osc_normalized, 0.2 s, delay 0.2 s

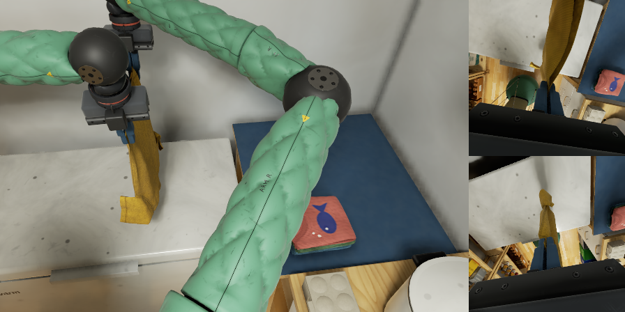R 822 -126 428, -18 0 -98, 5 -100 -1, 3. L 587 -150 438, 17 0 -99, 11 -99 2, 3. Camera 49 -334 945, 69 -5 -73, -4 -100 3

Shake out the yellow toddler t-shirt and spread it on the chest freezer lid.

[0.005, 0.001, 0.001, 0.005, -0.004, 0.009, 1.00, 0.002, 0.004, -0.001, 0.000, 0.000, 0.000, 1.00]
